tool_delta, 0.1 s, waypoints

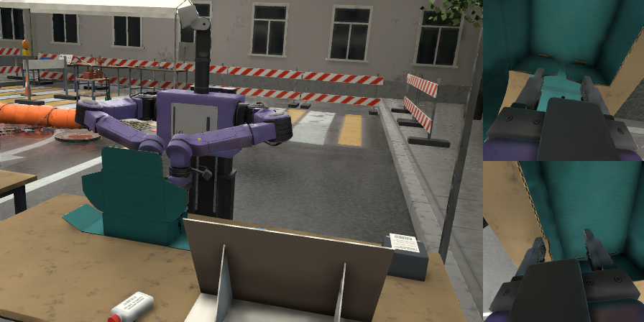R -282 541 1387, 0 100 -1, -26 -1 -97, 66. L -174 516 1298, 0 100 -1, 26 1 97, 62. Base. Camera 1388, 1 25 97, 100 -6 0

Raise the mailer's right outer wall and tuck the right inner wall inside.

R493502470501500501500 L499501511500500500501 B500500500
